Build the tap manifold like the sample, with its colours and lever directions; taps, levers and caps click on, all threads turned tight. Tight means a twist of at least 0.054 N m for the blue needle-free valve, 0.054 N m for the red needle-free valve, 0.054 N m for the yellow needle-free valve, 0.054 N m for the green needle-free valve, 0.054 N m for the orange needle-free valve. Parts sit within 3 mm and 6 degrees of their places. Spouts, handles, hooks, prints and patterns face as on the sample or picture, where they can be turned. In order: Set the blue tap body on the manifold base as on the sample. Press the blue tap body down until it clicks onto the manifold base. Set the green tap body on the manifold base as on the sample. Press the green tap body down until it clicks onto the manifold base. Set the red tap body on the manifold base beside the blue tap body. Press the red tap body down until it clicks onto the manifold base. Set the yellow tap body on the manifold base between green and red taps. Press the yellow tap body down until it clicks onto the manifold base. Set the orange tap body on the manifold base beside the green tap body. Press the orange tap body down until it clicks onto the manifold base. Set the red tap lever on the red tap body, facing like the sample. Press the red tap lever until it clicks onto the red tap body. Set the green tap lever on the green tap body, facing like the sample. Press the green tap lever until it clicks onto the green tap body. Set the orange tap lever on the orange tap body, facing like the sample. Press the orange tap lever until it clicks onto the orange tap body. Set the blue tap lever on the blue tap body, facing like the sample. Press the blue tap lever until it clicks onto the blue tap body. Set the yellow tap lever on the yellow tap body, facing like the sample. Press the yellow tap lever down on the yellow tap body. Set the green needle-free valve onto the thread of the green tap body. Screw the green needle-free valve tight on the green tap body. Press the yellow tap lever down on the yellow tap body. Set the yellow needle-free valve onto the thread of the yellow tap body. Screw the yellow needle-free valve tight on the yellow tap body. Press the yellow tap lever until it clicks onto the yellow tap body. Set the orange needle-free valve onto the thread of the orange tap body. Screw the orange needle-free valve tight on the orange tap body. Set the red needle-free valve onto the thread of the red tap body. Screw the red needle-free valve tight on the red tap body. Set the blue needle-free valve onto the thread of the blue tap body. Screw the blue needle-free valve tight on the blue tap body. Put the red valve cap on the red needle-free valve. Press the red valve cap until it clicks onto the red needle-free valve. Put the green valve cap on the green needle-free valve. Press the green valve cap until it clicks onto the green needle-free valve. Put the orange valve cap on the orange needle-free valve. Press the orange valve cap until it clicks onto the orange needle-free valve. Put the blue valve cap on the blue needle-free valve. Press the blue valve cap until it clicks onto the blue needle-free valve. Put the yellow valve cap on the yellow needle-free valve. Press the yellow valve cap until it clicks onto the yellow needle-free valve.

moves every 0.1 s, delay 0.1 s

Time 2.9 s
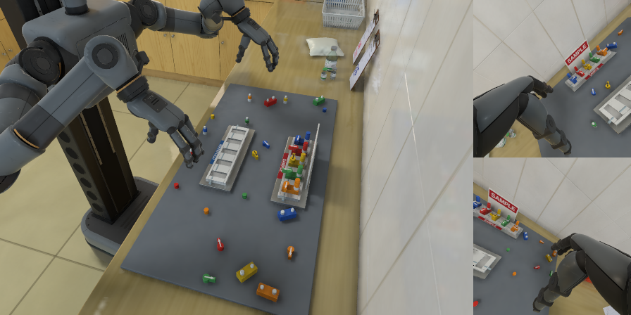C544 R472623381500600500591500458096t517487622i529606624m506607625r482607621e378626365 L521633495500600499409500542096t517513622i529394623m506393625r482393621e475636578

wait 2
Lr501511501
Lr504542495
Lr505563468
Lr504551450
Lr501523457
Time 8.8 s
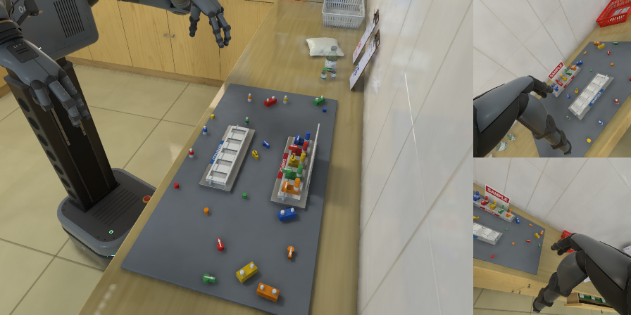C544 R415598381500600500582500443096t517487622i529606623m506607625r487540567e319601381 L483608485500600499418500557096t517513622i529394623m506393625r487460567e453611574

B500500421
R499500500 B500500419
B500500417
B500500416
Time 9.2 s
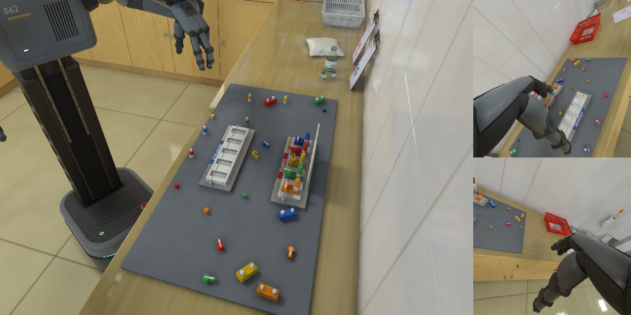C544 R383598368500600500566500425096t517487622i529606623m506607625r487540567e290601391 L474608453500600499433500574096t517513622i529394623m506393625r487460567e465611547

B500500415
B500500416
B500500418
B500500420
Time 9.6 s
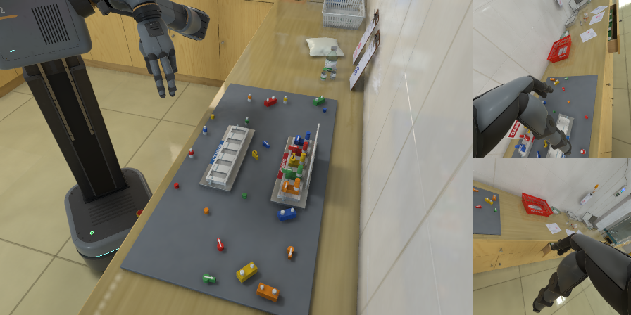C544 R346598363500600500546500411096t517487622i529606623m506607625r487540567e262601408 L456608422500600500454500589096t517513622i529394623m506393625r487460567e470611515

B500500424
B500500427
B500500432
B500500437
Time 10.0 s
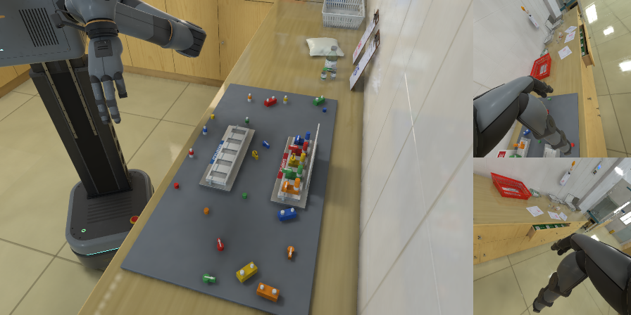C544 R312598366500600500524500403096t517487622i529606623m506607625r487540567e241601429 L433608399500600500476500597096t517513622i529394623m506393625r487460567e468611486

R501500500 B500500443
L501500501 B500500450
B500500457
R501499500 B500500464
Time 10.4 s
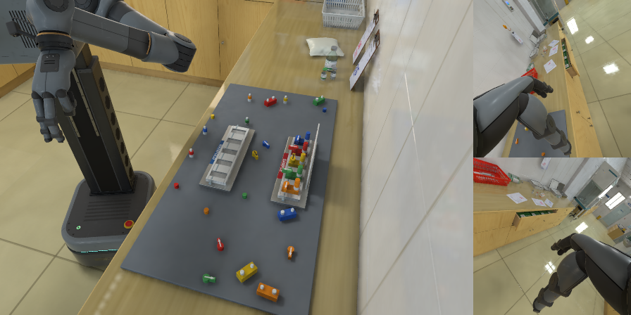C544 R288598374500600500506500400096t517487622i529606623m506607625r487540567e229601448 L412608385500600500493500600096t517513622i529394623m506393625r487460567e463611465

L501500500 B500500471
R501500500 L501500500 B500500479
B500500487
R502500500 L502500501
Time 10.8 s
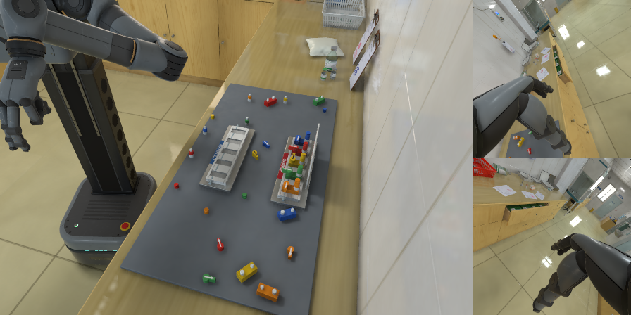C544 R276598379500600500497500400096t517487622i529606623m506607625r487540567e224601459 L401608379500600500502500600096t517513622i529394623m506393625r487460567e458611454

B502500504
B505500513
R500500499 B509500522
R501501498 L501500498 B513500531
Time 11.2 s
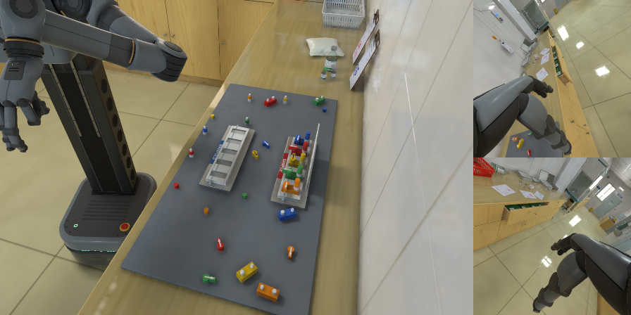C544 R277598379500600499498499400096t517487622i529606623m506607625r487540567e224601458 L401608379500600500502500600096t517513622i529394623m506393625r487460567e458611454

B516501539
R502500498 B519501546
B522501552
B525501557
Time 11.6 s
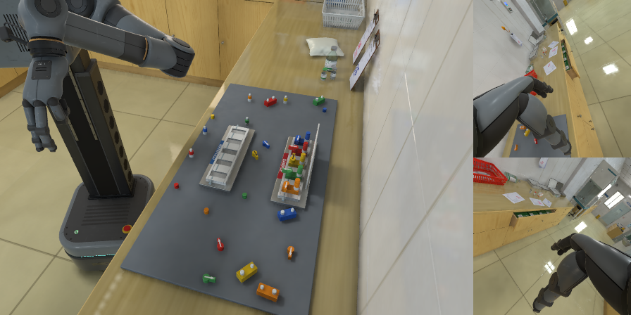C544 R292598365500600500509500400096t517487622i529606623m506607625r487540567e231601437 L416608379500600500491500600096t517513622i529394623m506393625r487460567e464611460

L501500500 B528502564
L501501500 B530502570
B531502573
R502500500 B532502576
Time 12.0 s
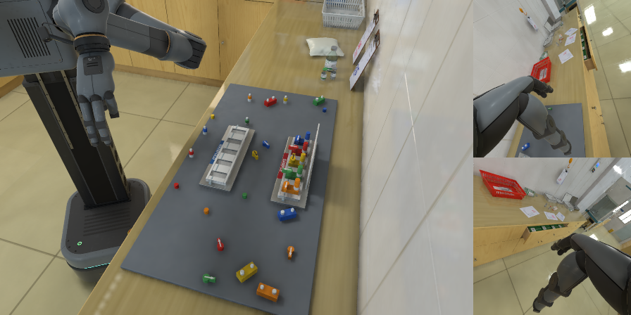C544 R321598345500600500528500404096t517487622i529606623m506607625r487540567e247601405 L440608384500600500472500596096t517513622i529394623m506393625r487460567e472611472

B534503580
B535503582
B535503581
L501500501 B536503581
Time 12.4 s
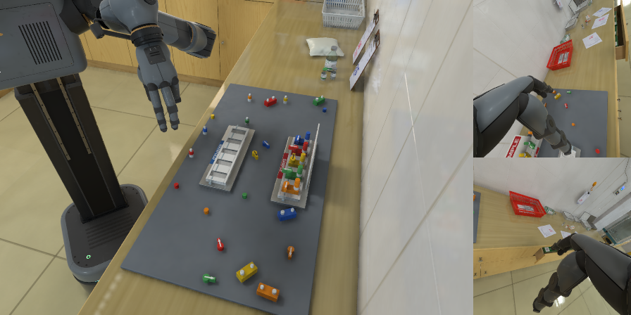C544 R362598330500600500550500413096t517487622i529606623m506607625r487540567e276601371 L468608396500600499450500586096t517513622i529394623m506393625r487460567e478611489

B535503581
B534503578
R500499502 B533503575
B531503571
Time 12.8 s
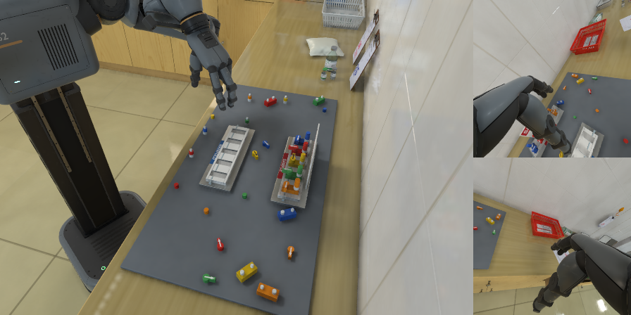C544 R407598325500600500569500428096t517487622i529606623m506607625r487540567e313601343 L494608414500600499430500572096t517513622i529394623m506393625r487460567e480611508

B529502568
B527502562
B525502556
L499499500 B522502551
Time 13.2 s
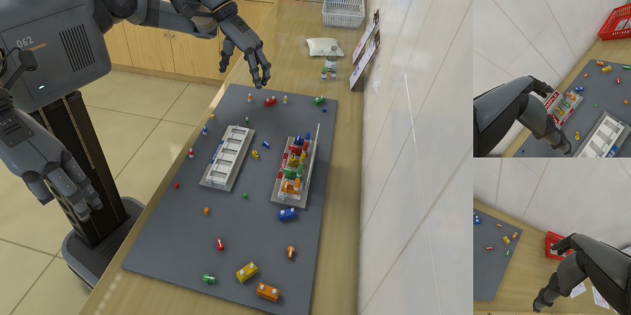C544 R445598329500600500583500444096t517487622i529606623m506607625r487540567e349601327 L511608435500600499417500555096t517513622i529394623m506393625r487460567e478611523

B519502544
R498499500 L499500500 B515501536
B512501528
R497500499 L498499499 B509501520
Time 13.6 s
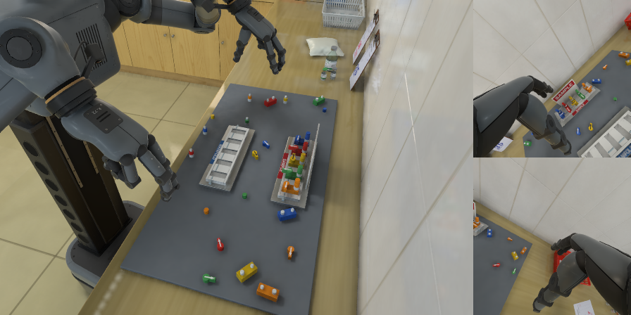C544 R469598336500600500590500456096t517487622i529606623m506607625r487540567e375601321 L520608450500600499410500543096t517513622i529394623m506393625r487460567e475611533

R498500499 B505501513
L500499499
L499499499
R498499500
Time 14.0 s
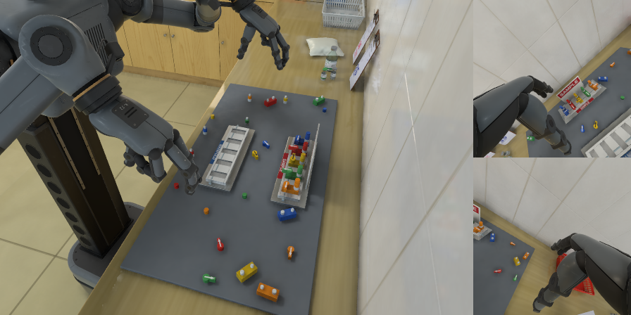C544 R475598338500600500591500459096t517487622i529606623m506607625r487540567e382601320 L522608454500600499408500540096t517513622i529394623m506393625r487460567e474611535

hold
hold
hold
hold
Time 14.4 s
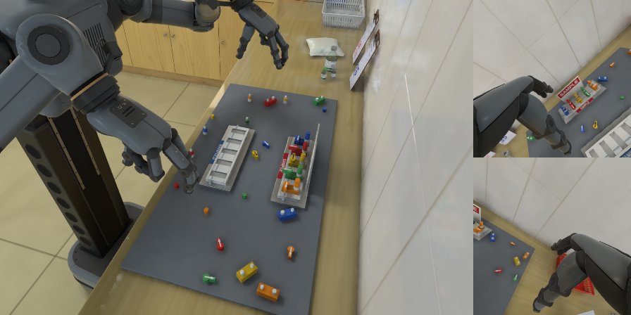C544 R475598338500600500591500460096t517487622i529606623m506607625r487540567e382601320 L522608454500600499408500540096t517513622i529394623m506393625r487460567e474611535

hold
R501503496t500501500i500499500m500499500 B500500500
R503508491t500506502i499494501m500493500
R506517482500499500500t500512502i499489501m500488500
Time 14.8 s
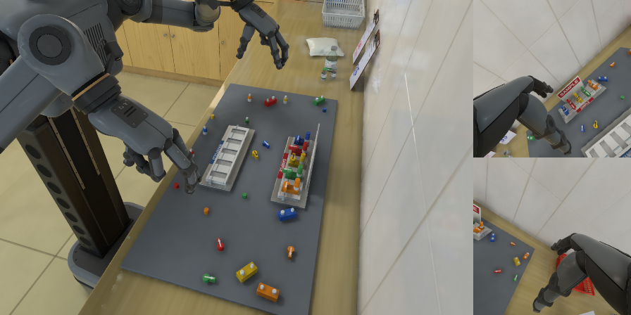C544 R475598338500600500592500460096t517487622i529605624m506607625r487540567e382601320 L522608454500600499408500540096t517513622i529394623m506393625r487460567e474611535

R509524474t500514502i499486501m500488500
R511529469500499500500t500511500i499488500m500488500
R511532468t500509499i500496500m500489500
R511534468t500507499i500496500m500495500
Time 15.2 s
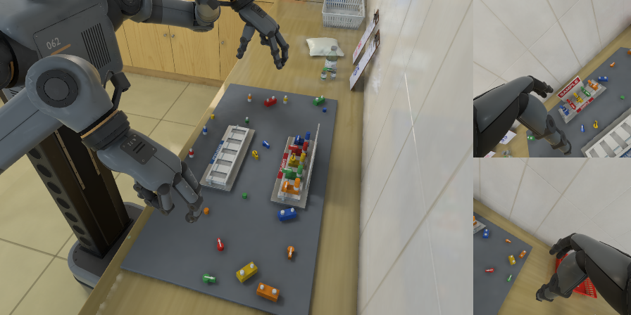C544 R479608328500600500592500461073t517502624i528590625m506593625r487540567e379605321 L522608454500600499408500540096t517513622i529394623m506393625r487460567e474611535

R511535470500499499500i500496500m500496500
R509534472t500509500i499493500m500495499r500501498
R508531475499499500500t499500500i500499500m500498500r500500499
R506523483t500499500
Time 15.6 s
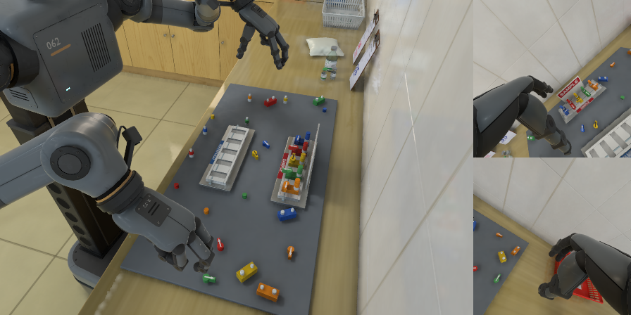C544 R484623315500600501593500462058t517510623i527585625m506585624r487540567e377609323 L522608454500600499408500540096t517513622i529394623m506393625r487460567e474611535

R504513490i500501500
R501506496m500501500
Rt500499500
hold
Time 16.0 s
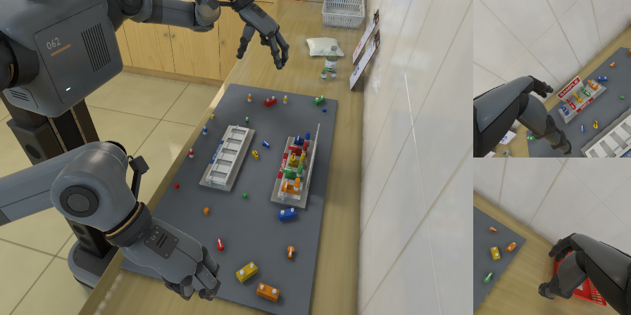C544 R486630310499600500593501463059t517509623i527585625m506585625r487540566e377611323 L522608454500600499408500540096t517513622i529394623m506393625r487460567e474611535

hold
hold
L500500498
L500501494500501500500
L499502489500502499500e504496498
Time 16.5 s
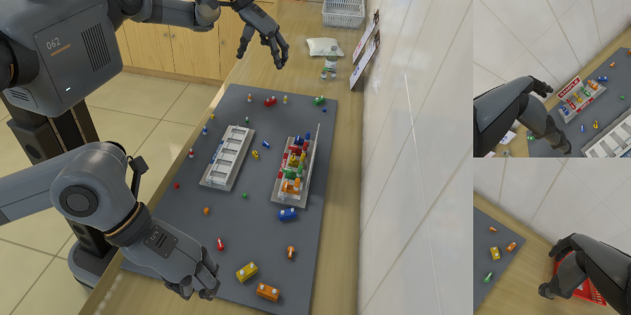C544 R486630310500600500593500463060t517509623i527585625m506585625r487540566e377611323 L522608454500600499408500540096t517513622i529394623m506393625r487460567e474611535

L499503483499503499500e505493498
L498504478499504499500e507491496
L497506474499505499500e509489494
L497507470499506498500e510488494
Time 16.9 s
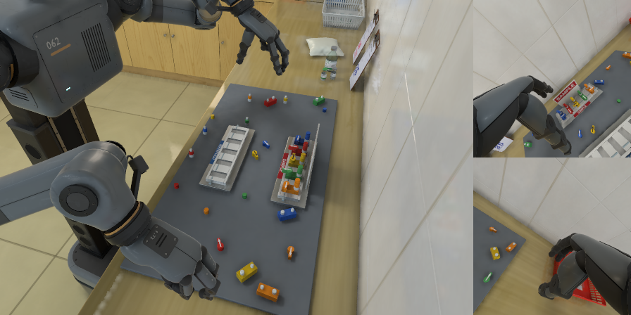C544 R486630310500600500593500463060t517509623i527585625m506585625r487540566e377611323 L522609447501600499410502544096t517513622i529394623m506393625r487460567e477608533

L496509468499506498500e511485492
L495512467499506499500e511482493
L494515468499506499500e511481491
L494518470499506499500e510479492
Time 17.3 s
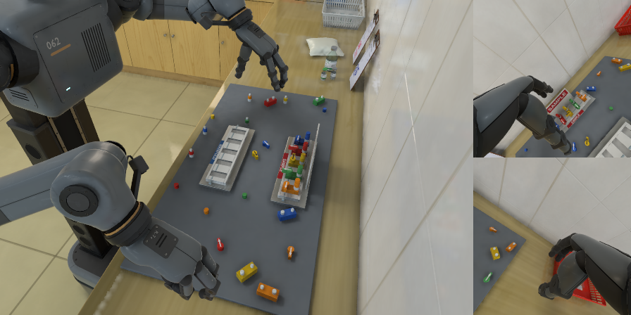C544 R486630310500600500593500463060t517509623i527585625m506585625r487540566e377611323 L520613433503600498414504552096t517513622i529394623m506393625r487460567e482602530

L494520472499506499500e509477493
L495521477499505499500e507475495
L497523482500505500500e506475495
L499525487500504500500e505475495
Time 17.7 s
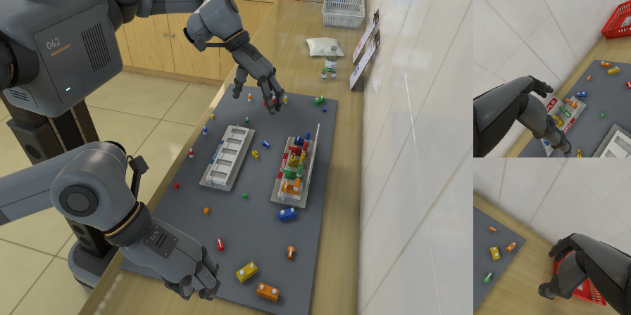C544 R486630310500600500593500463060t517509623i527585625m506585625r487540566e377611323 L518622420505600498419506559096t517513622i529394623m506393625r487460567e486592526

L502525492500503500500e504474496
Re500500500 L504524498501502501500e502473497
L506523503e500473499
Re500500499 L508521508500500501500e499476499
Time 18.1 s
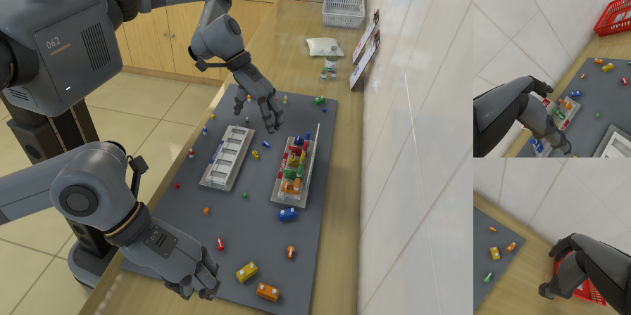C544 R486630310500600500593500463060t517509623i527585625m506585625r487540566e377611323 L518632416504600499422504563096t517513622i529394623m506393625r487460567e488581524

L509519511501499501500e498478500
L510517514501498501500e497478501
L510516516500498502500e496482502
L510512516500498502500e496484502
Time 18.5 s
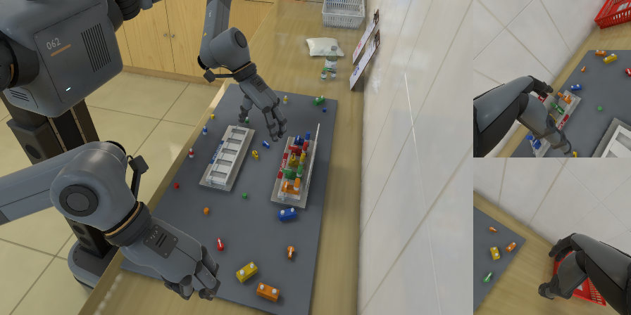C544 R486630310500600500593500463060t517509623i527585625m506585625r487540566e377611323 L522641420503600500422502562096t517513622i529394623m506393625r487460567e487571523

L509510515500498501500e496486502
R500500500 L508508514500498501500e496488502
L506506512500498501500e497490501
L505504510500498501500e497491502
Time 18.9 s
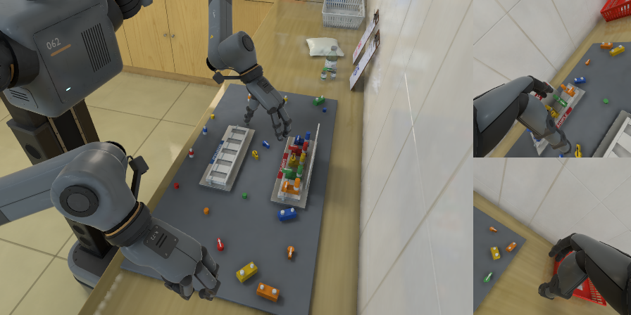C544 R486630310500600500593500463060t517509623i527585625m506585625r487540566e377611323 L526646427501600500420501560096t517513622i529394623m506393625r487460567e485565524

L503503507e498495501
L501501503
L501500501
hold
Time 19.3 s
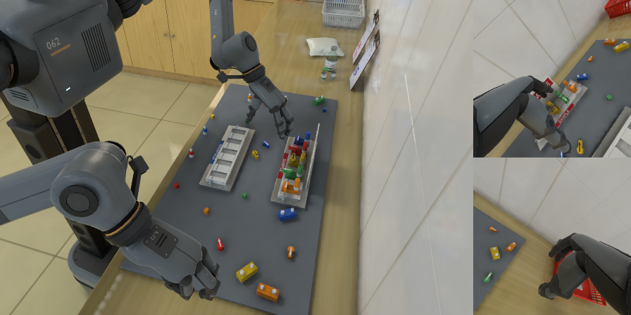C544 R486630310500600500593500463060t517509623i527585625m506585625r487540566e377611323 L527647430500600500419500558096t517513622i529394623m506393625r487460567e485562525

L500500500
hold
L500501498500501500500t500496501i500503501m500504500
L502502492500503500500t500491502i499509501m500509500
L505504483500507500500t500490501i499511501m500512500
